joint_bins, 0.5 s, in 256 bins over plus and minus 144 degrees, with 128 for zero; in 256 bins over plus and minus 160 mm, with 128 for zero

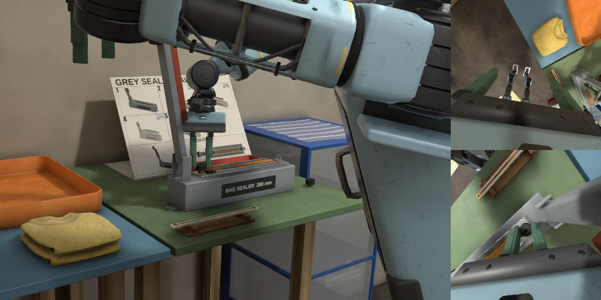R joints -36 109 29 107 108 -58 -84, 394 -408 102, -6 22 -97, 96 27 0, 23. L joints 119 9 -71 76 -85 112 -110, 495 20 380, 0 0 -100, 0 -100 0, 110. Torso joints 465. Base. Camera 177 869 441, 12 -97 -23, -99 -13 4

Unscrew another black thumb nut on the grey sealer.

131 124 126 132 122 131 154 89 128 128 128 128 128 128 128 255 128 128 128 128
